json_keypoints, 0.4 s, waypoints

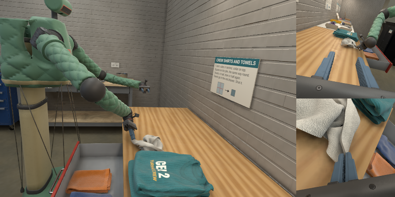R 636 -376 833, 21 -79 -58, -58 -58 58, 2. L 790 226 1029, 3 -100 -7, -100 -3 0, 45. Base. Camera 542 -1461 1387, 16 96 -24, 99 -14 7
{"right": {"points": [610.8, -281.7, 903.1, 642.4, -369.7, 827.0, 629.5, -382.6, 839.8]}, "left": {"points": [786.9, 345.7, 1036.7, 757.7, 225.0, 1028.9, 823.1, 226.9, 1028.7]}, "base": [0.0, 0.0, 0.000]}

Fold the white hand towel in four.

{"right": {"points": [614.3, -285.1, 939.0, 642.4, -364.8, 853.2, 631.0, -377.5, 863.6]}, "left": {"points": [787.0, 345.8, 1036.8, 757.8, 225.1, 1029.0, 823.2, 227.1, 1028.8]}}
